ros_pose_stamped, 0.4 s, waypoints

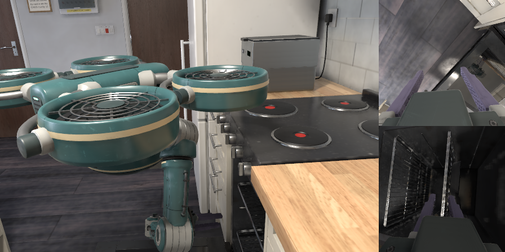R 207 -180 581, 89 -37 -25, 19 -18 96, 27. L 397 295 588, 0 0 -100, 0 -100 0, 80. Camera -470 -696 1242, 69 64 -34, 67 -74 -4
right_pose: {position: {x: 0.2074, y: -0.1804, z: 0.5806}, orientation: {x: 0.678, y: 0.405, z: 0.364, w: 0.493}}
right_gripper: {position: 0.0273}
left_pose: {position: {x: 0.3973, y: 0.2953, z: 0.5878}, orientation: {x: 1.000, y: 0.000, z: 0.000, w: 0.000}}
left_gripper: {position: 0.0800}

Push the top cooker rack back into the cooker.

right_pose: {position: {x: 0.1765, y: -0.1490, z: 0.5926}, orientation: {x: 0.677, y: 0.404, z: 0.365, w: 0.496}}
right_gripper: {position: 0.0800}
left_pose: {position: {x: 0.3965, y: 0.2951, z: 0.5871}, orientation: {x: 1.000, y: 0.000, z: 0.000, w: 0.000}}
